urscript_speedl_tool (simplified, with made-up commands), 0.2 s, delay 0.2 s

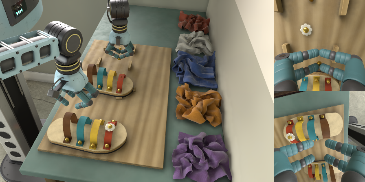R -160 522 485, 0 100 -1, -95 0 31, 20, tips 19 -18 109, 19 18 109, -19 18 109, -19 -18 109. L -49 614 856, 0 100 1, 99 0 -11, 0, tips 18 6 108, 19 -7 108, -19 -9 109, -19 8 109. Base. Camera 663, 3 69 72, 100 -4 0

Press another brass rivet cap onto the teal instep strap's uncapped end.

right: speedl(in_tool([0.002, 0.000, 0.000, 0.00, 0.00, 0.00]), a=5)
right: rq_move(210)
right: set_thumb([0.000, 0.000, 0.000])
right: set_index([0.000, 0.000, 0.000])
right: set_middle([0.000, 0.000, 0.000])
right: set_ring([0.000, 0.000, 0.000])
left: speedl(in_tool([-0.107, -0.062, 0.000, -0.01, -0.01, -0.03]), a=5)
left: rq_move(255)
left: set_thumb([0.000, 0.000, 0.000])
left: set_index([0.000, 0.000, 0.000])
left: set_middle([0.000, 0.000, 0.000])
left: set_ring([0.000, 0.000, 0.000])
set_base([0.000, 0.000, 0.00])
